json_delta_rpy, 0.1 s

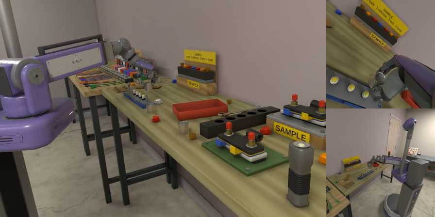R 430 485 104, 1 0 -100, 96 29 1, 32, tips 15 22 122, 24 68 123, 6 68 123, -8 28 65, -16 31 56. Base. Camera 540 -893 387, -3 96 -29, 100 1 -8

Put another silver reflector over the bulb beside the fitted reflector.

{"arm": {"position": {"x": -14.6, "y": 19.0, "z": 0.4}, "rotation": {"roll": 0.1, "pitch": -0.1, "yaw": 1.6}, "grip": 0.18}}
